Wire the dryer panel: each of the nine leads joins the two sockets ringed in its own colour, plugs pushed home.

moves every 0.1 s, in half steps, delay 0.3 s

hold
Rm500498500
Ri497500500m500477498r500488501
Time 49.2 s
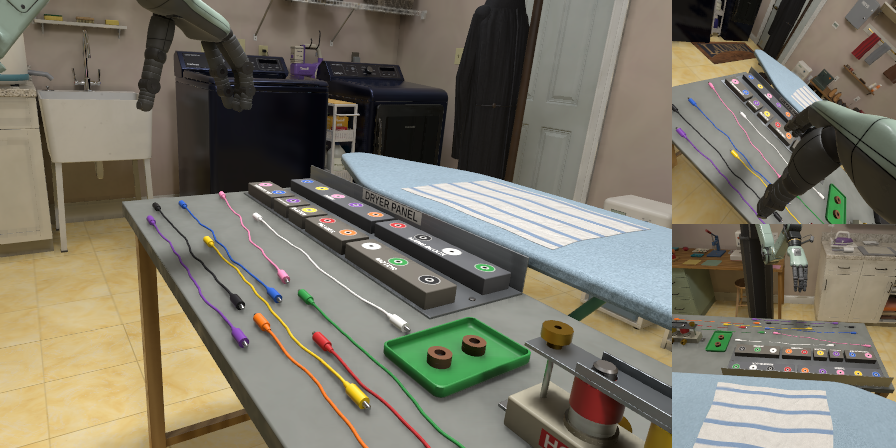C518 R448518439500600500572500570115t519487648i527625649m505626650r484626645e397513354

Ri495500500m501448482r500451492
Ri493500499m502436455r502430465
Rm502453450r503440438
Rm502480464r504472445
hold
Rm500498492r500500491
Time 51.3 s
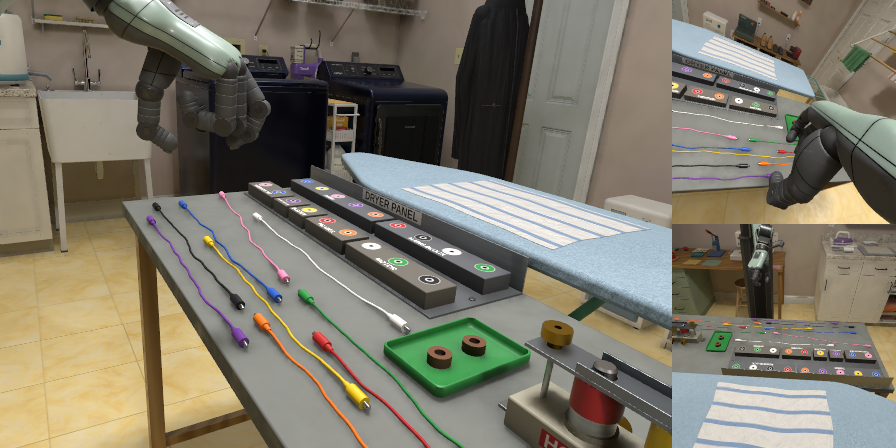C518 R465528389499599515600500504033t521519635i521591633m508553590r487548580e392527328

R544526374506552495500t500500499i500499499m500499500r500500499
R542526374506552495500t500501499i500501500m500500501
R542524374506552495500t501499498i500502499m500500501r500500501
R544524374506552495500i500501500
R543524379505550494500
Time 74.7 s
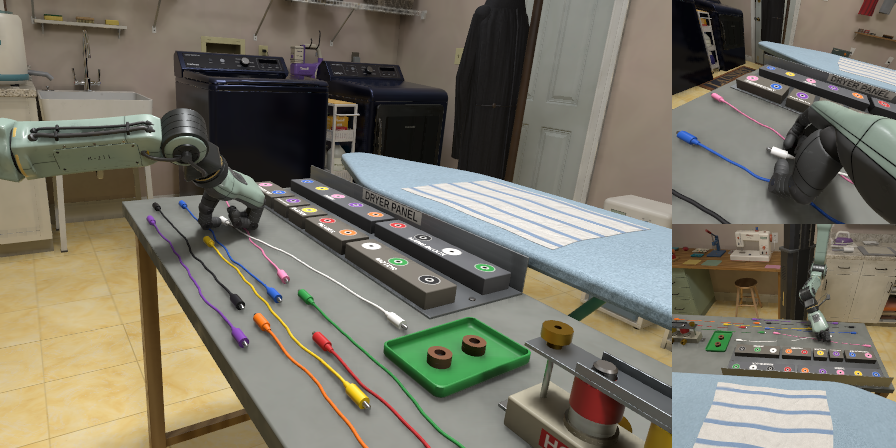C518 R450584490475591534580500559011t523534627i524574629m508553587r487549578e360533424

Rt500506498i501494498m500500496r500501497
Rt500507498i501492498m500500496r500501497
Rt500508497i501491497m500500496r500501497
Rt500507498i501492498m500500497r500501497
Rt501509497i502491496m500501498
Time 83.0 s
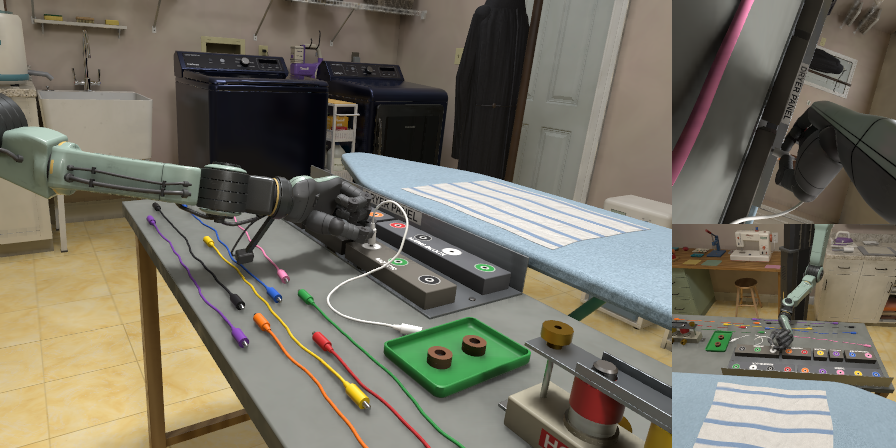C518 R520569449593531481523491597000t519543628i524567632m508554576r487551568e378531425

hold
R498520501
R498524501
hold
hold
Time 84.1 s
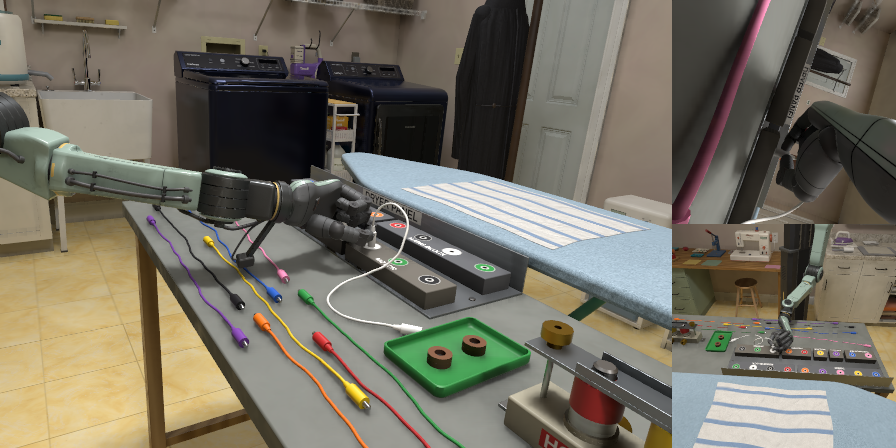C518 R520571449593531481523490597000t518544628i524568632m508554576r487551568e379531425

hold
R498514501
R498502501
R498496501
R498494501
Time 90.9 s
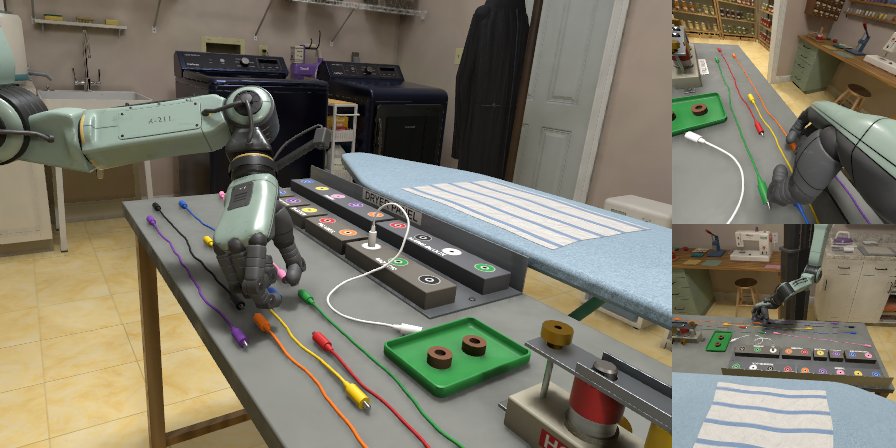C518 R488576399539592491464506407026t522525629i522587630m508553590r487548580e387529427

hold
hold
hold
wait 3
R507494499t500502500i500498500
R516488498m500500499
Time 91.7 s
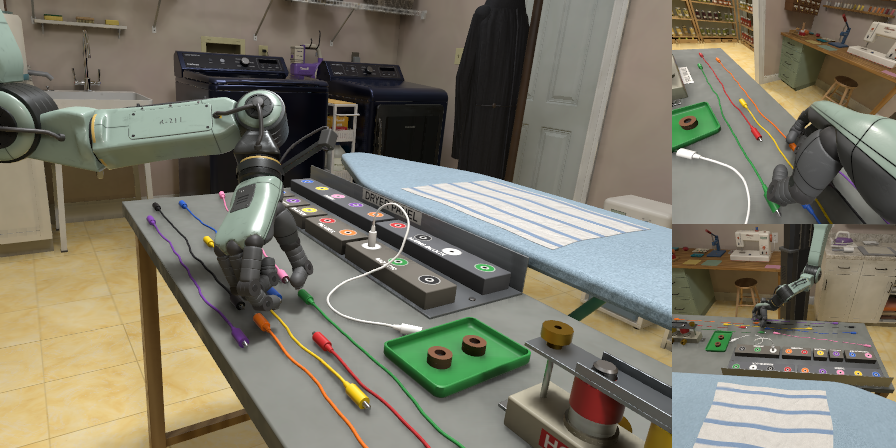C518 R489576398540591487458506410026t522525629i522587630m508553590r487548580e389528427

R533478497t501509498i501491497m500500497r500500497
R549466498t500502500i500498500m500499500r500500499
R566452497t501505499i501495499m500500499r500500499
R578444496t500497501i500503502m500500501r500500502
R579444494i500502501m500500501
R572448495r500500501
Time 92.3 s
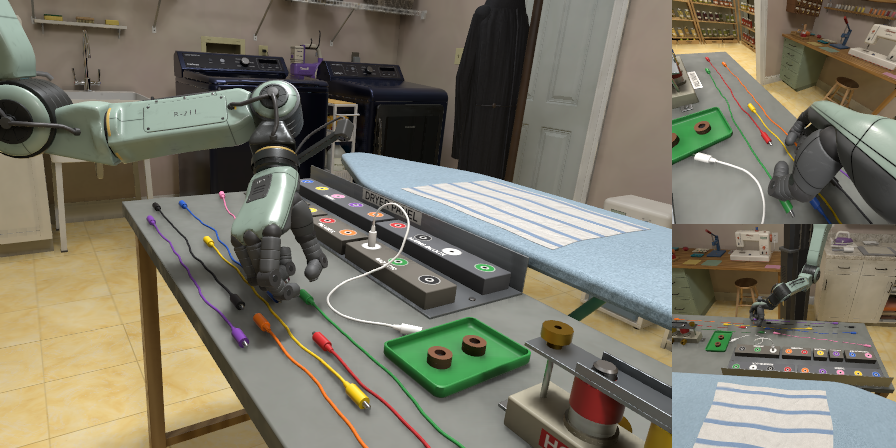C518 R497570398540591488458506410017t522531628i523582629m508552589r487548578e400524427

R558456496499500498500
R546464497
R532476498
R517486499
R507496499
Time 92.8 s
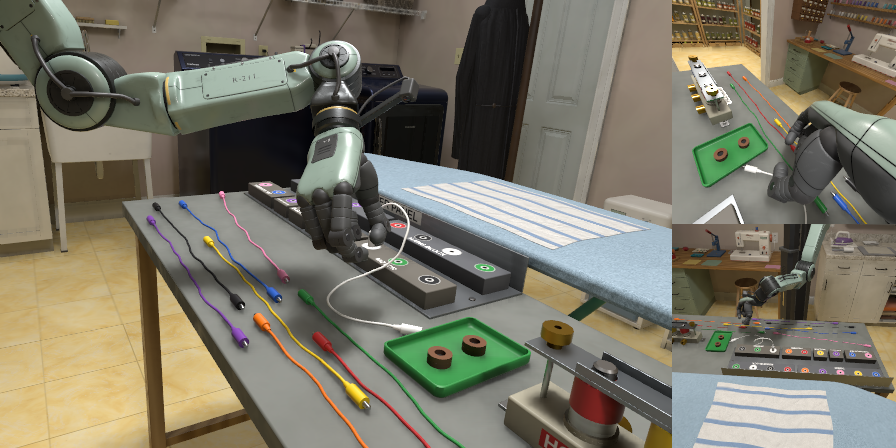C518 R515557396540591487458506410020t522529629i523584630m508552590r487548580e416516428

R503498500
hold
hold
R498504501
R500514500e500516500
R500530500e502532499
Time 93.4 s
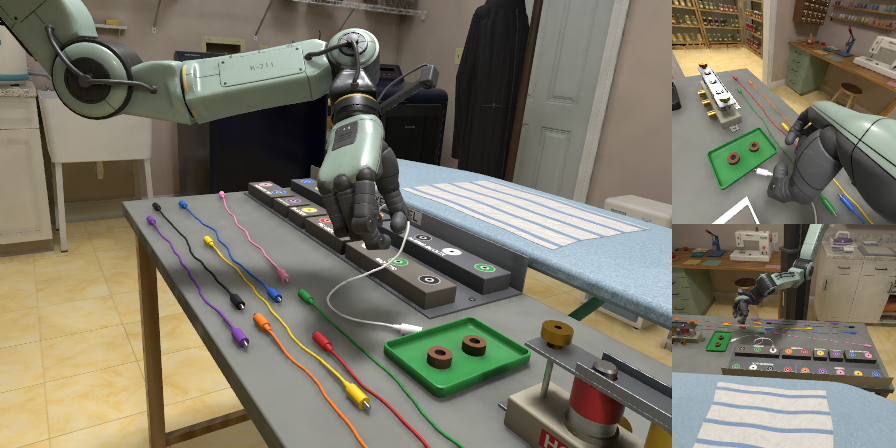C518 R520554396541590487458506410020t522528629i523584630m508552590r487548580e421512428

R500544500e500542500
R500552500e500542500
R500548500e500540500
R500540500e500540500
R500536500e500540500
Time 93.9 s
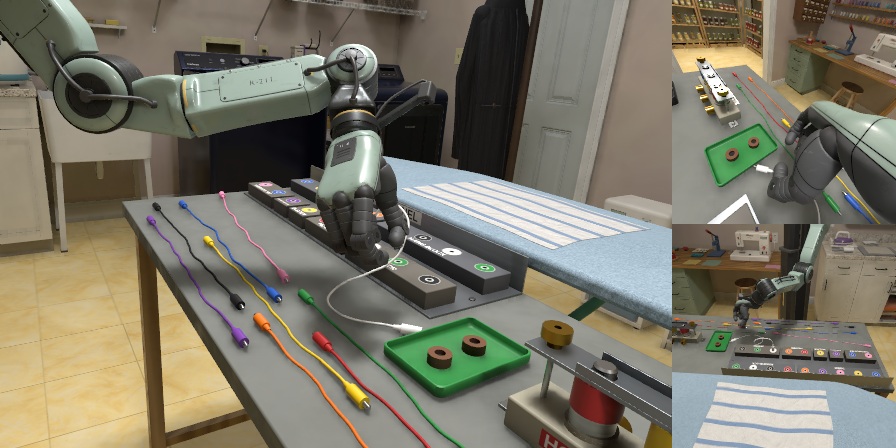C518 R520560396541590487458506410020t522528629i523584630m508552590r487548580e421518428

R500536500e500540500
R500536500e500540500
R500530500e501540502
R498514501e503526500
hold
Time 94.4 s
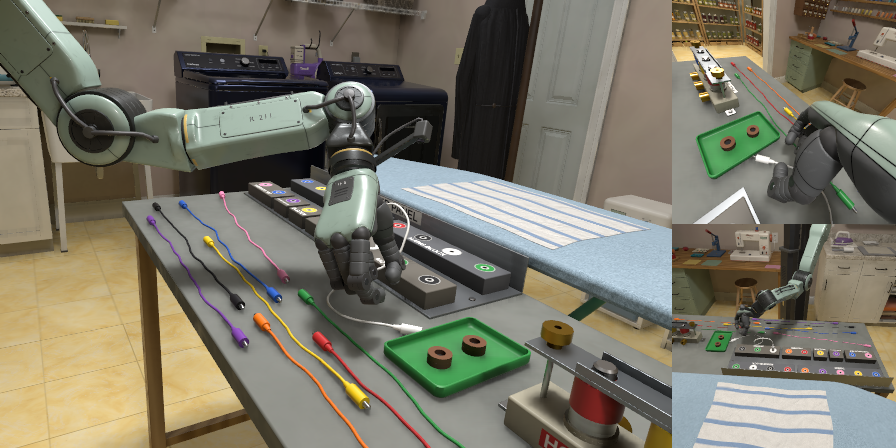C518 R520572396541590487458506410020t522528629i523584630m508552590r487548580e421529428

R500500500
hold
hold
hold
hold
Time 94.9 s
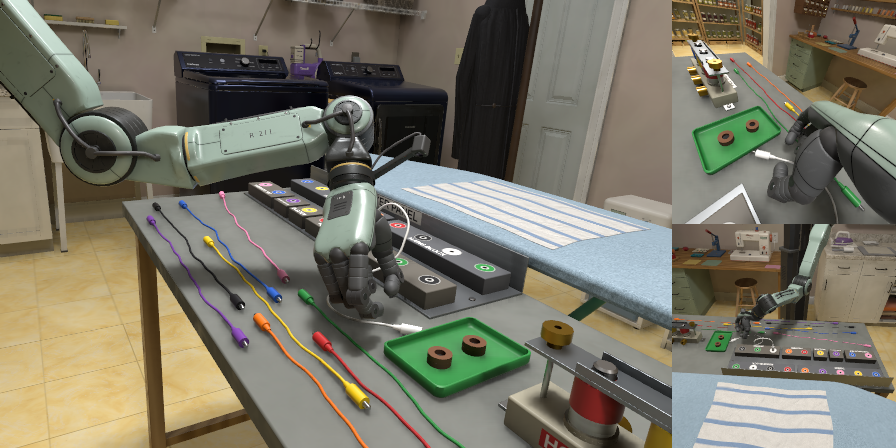C518 R520576396541590487458506410020t522528629i523584630m508552590r487548580e421535428

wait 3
R503504498498504501500t500501500i500499500
R509508495498508501500t500504500i500496500
R517514492496514501500t500505500i500495500
R523520490494518502500i500495500
R523520490495516504500i501496500
R518516491497514502500t500502500i500498500
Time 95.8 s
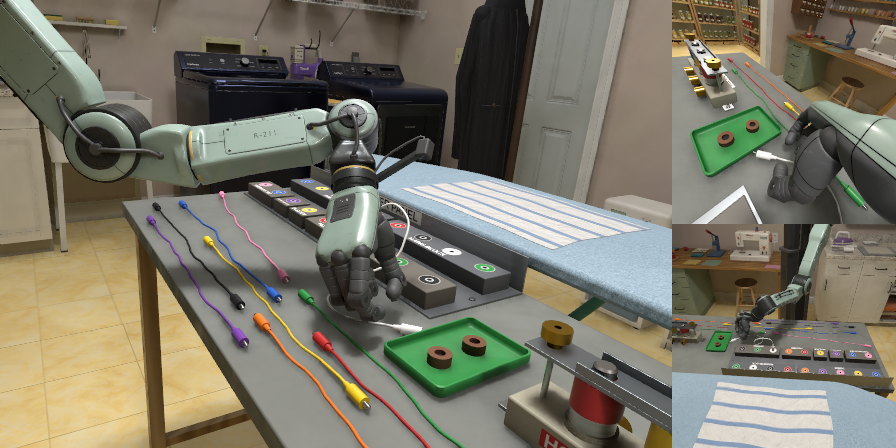C518 R521577395540591485455505411019t522530629i523582630m508552590r487548580e423533428

R511512494498510501500t500502500i500499500
R505508496498506501500t500499499i500498499
R502506499t500504498i501494498m500500497r500500497
Rt500501500i500500501m499500500r500501500
Rt500503499i500497499m500500499r500500499
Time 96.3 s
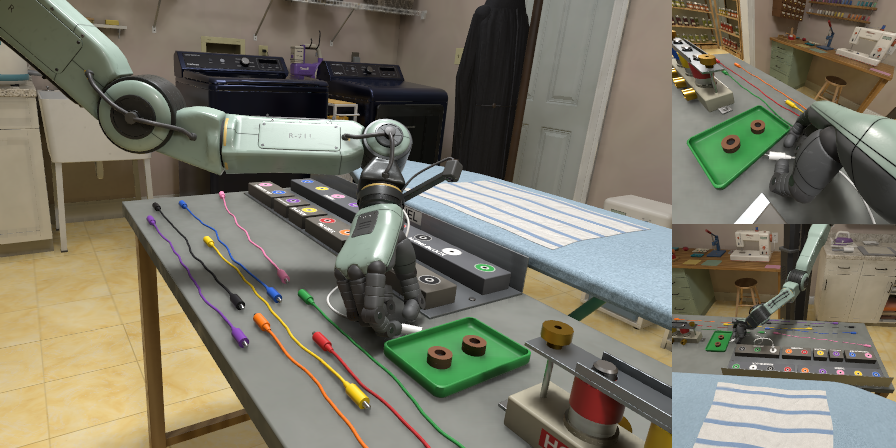C518 R526582392535591476443500418011t522535629i523577631m508552590r487548580e436521429

Rt500499501i500503501m500500502r500500502
Rt500500501i500499500
R500506500t500503501i500496501r500500501
R500510500
R500510500t500504500i501495500
R499510498t500503500i501495500
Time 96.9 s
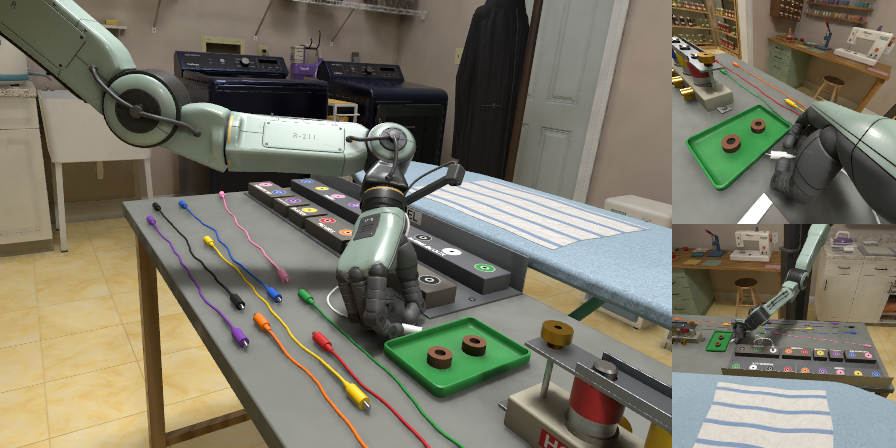C518 R526583392535591475442500418008t522537628i524575630m508552589r487548580e436521429

Ri501495500
Rt500501500i500498499m500500499r500500499
Rt500505497i501495496m500500497r500500497
Rt500509495i501492494m500499496r500500496
R497508500t501510496m500500496
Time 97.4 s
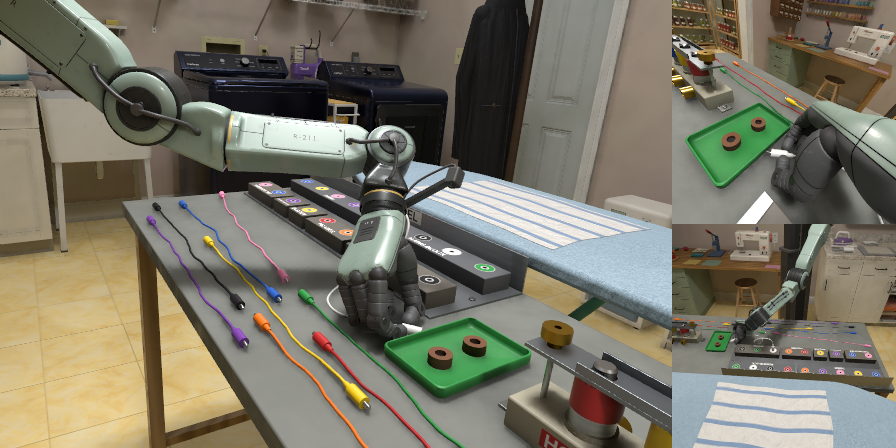C518 R526584392535590475442500418001t523540628i525568631m508552590r487548580e436520429

Rt500511496i501491496m500500496r500500497
Rm500500496r500500497
Rm500500496r500500497
R499506498t500513495i502489495m500500496r500500497
R499500498500496500500t501516493i503486493m500500496r500501497
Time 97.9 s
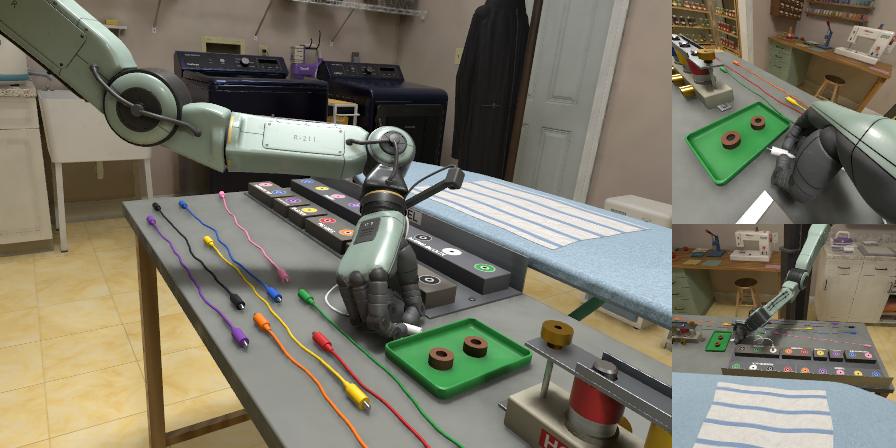C518 R526584393535590476442500418000t524541627i525567629m508552584r487549575e436521429

R499492498500490500500m500500496r500501497
R501478504500478503500t501517492i503484492m500501497r500501497
R505464509498466504500t501515492i503486492m500501498r500501497
R508462519498450507500t500511495i502490495m500501498r500501497
R512466526499436508500t500512494i502488494m500501498r500501498
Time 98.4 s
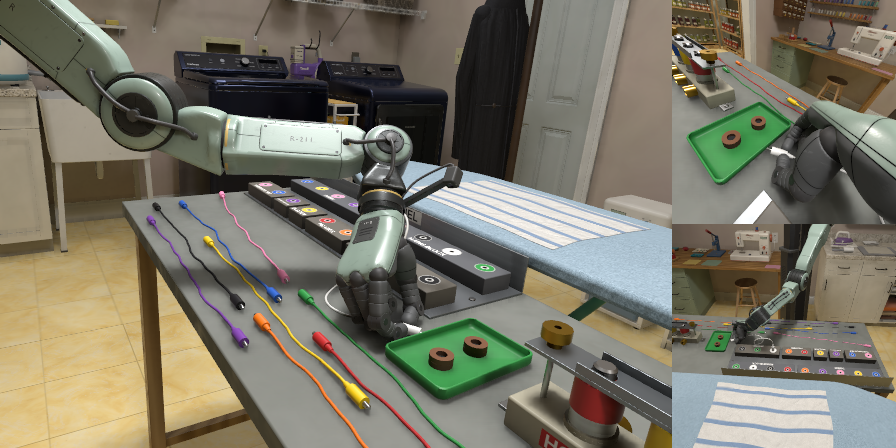C518 R527583393536591478447500415000t523542628i525567630m508552578r487550570e432525429

R516472531497430510500t501514493i503487493m500501499r500502499
R517476532494428512500t501516491i503485491
R519480534493428513500t502517490i502484490
R519484534493428513500
R519486534490428513500t503517491
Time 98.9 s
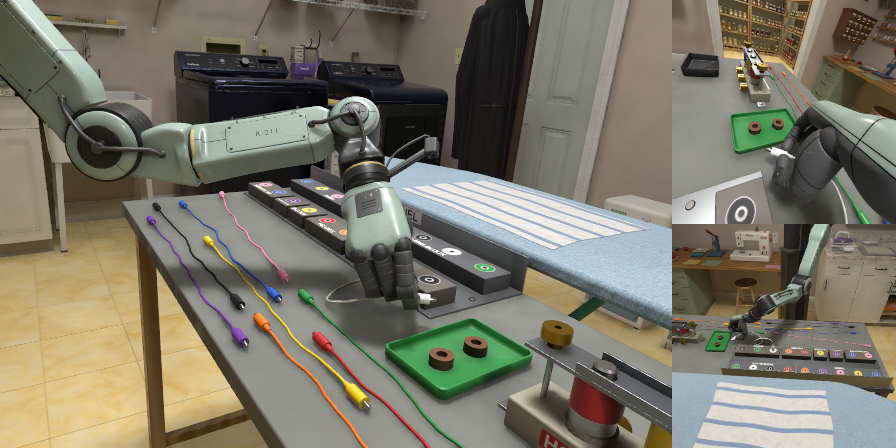C518 R530574400535594496499496400000t523542629i529566631m508554575r487552567e420536427

R520486532487430513500
R520488535486430511500
R520488535485430509500
R520490535483430508500
R520490535481432505500
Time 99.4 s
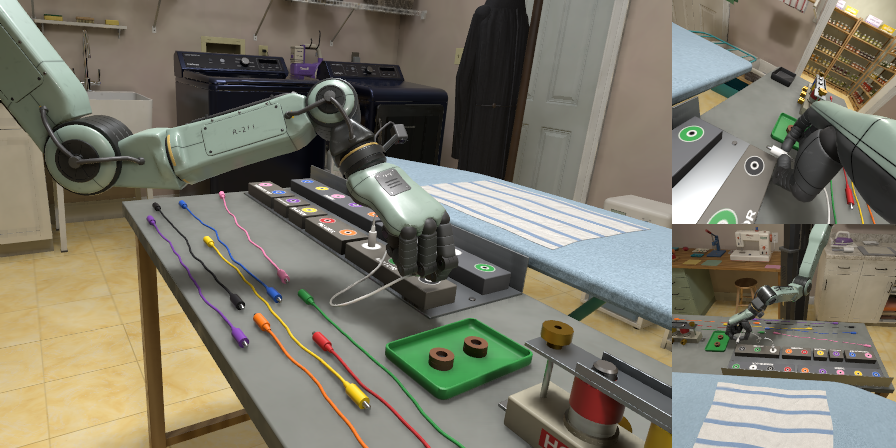C518 R535570410520598505563491423000t522542628i525567631m508554575r487552567e417538425

R518490537480432503500
R518490537478432502500
R518488537476432498500
R518490537475434494500
R515490536475436491500
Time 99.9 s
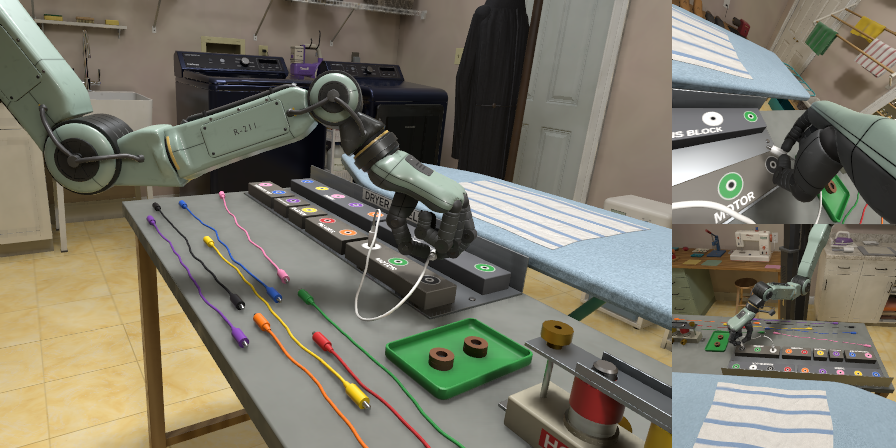C518 R539567419513599497597487480000t522542628i525567631m508554575r487552567e419536423

R515492536476438488500
R514492535475440484500
R514492535475444481500
R513492533477446477500
R512492531478448472500
